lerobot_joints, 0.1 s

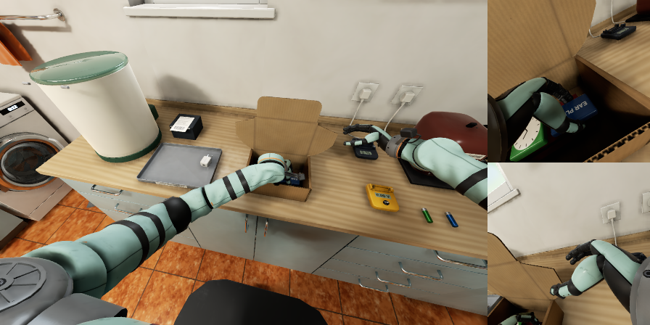R joints 53 63 -51 83 129 -23 32, 620 -205 200, 12 91 -40, 99 -13 0, 55, tips 13 6 105, 18 74 106, 4 73 105. L joints 47 11 -44 80 35 -74 88, 552 -55 30, 5 -38 -92, -100 -3 -4, 43, tips 13 -9 105, 17 -65 106, 4 -65 105. Torso joints 300. Base. Head 13 43. Camera 110 17 569, 66 16 -74, 22 -97 -2
{"right_j1.pos": 53.2, "right_j2.pos": 62.6, "right_j3.pos": -51.4, "right_j4.pos": 82.7, "right_j5.pos": 129.0, "right_j6.pos": -23.5, "right_j7.pos": 32.0, "right_grip.pos": 68, "right_thumb_x.pos": 12.8, "right_thumb_y.pos": 5.6, "right_thumb_z.pos": 104.7, "right_index_x.pos": 17.7, "right_index_y.pos": 73.5, "right_index_z.pos": 105.6, "right_middle_x.pos": 3.6, "right_middle_y.pos": 73.2, "right_middle_z.pos": 105.3, "left_j1.pos": 47.2, "left_j2.pos": 11.1, "left_j3.pos": -43.9, "left_j4.pos": 80.2, "left_j5.pos": 35.4, "left_j6.pos": -73.8, "left_j7.pos": 87.6, "left_grip.pos": 54, "left_thumb_x.pos": 12.6, "left_thumb_y.pos": -9.0, "left_thumb_z.pos": 104.6, "left_index_x.pos": 17.3, "left_index_y.pos": -64.8, "left_index_z.pos": 105.7, "left_middle_x.pos": 3.8, "left_middle_y.pos": -65.1, "left_middle_z.pos": 105.3, "t1.pos": 300.4, "forward.pos": 0.0, "left.pos": 0.0, "turn_left.pos": 0.0, "pan.pos": 12.9, "tilt.pos": 43.4}

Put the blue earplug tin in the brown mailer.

{"right_j1.pos": 53.2, "right_j2.pos": 62.6, "right_j3.pos": -51.4, "right_j4.pos": 82.7, "right_j5.pos": 129.0, "right_j6.pos": -23.5, "right_j7.pos": 32.0, "right_grip.pos": 69, "right_thumb_x.pos": 12.9, "right_thumb_y.pos": 5.2, "right_thumb_z.pos": 104.7, "right_index_x.pos": 17.7, "right_index_y.pos": 73.4, "right_index_z.pos": 105.6, "right_middle_x.pos": 3.5, "right_middle_y.pos": 73.0, "right_middle_z.pos": 105.3, "left_j1.pos": 47.2, "left_j2.pos": 11.1, "left_j3.pos": -43.8, "left_j4.pos": 80.3, "left_j5.pos": 35.6, "left_j6.pos": -74.1, "left_j7.pos": 87.7, "left_grip.pos": 58, "left_thumb_x.pos": 12.6, "left_thumb_y.pos": -7.6, "left_thumb_z.pos": 104.6, "left_index_x.pos": 17.3, "left_index_y.pos": -67.8, "left_index_z.pos": 105.7, "left_middle_x.pos": 3.8, "left_middle_y.pos": -68.1, "left_middle_z.pos": 105.3, "t1.pos": 300.4, "forward.pos": 0.0, "left.pos": 0.0, "turn_left.pos": 0.0, "pan.pos": 12.9, "tilt.pos": 43.4}
